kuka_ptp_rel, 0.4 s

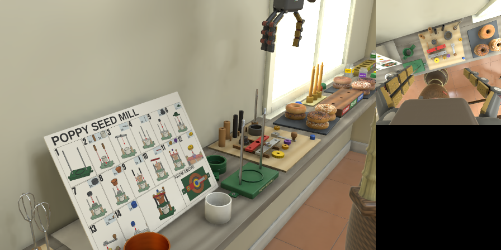R joints -34 2 15 93 1 66 -8, 473 306 372, 5 5 -100, 66 -75 0, 132. Torso joints 246. Base. Camera -709 547 564, 93 5 -36, 5 -100 -1

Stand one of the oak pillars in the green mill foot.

PTP_REL {A1 -0.35, A2 1.65, A3 0.49, A4 -1.20, A5 1.36, A6 -1.78, A7 -11.20}
